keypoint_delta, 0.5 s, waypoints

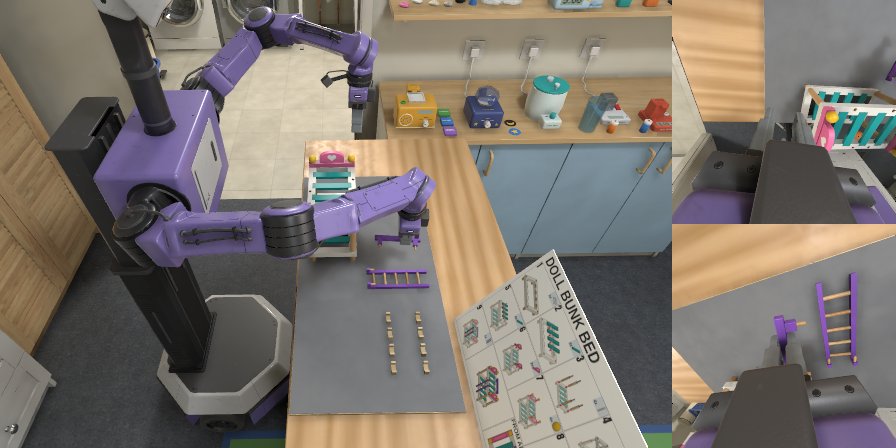R 173 839 747, 3 98 17, -9 18 -98, 11. L 52 694 1051, -2 99 -11, -9 -11 -99, 28. Base. Camera 926, -1 72 69, 100 1 0

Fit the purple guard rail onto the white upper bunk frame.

R492404448541450577537463607 L539420375470478457489499448 B500500500
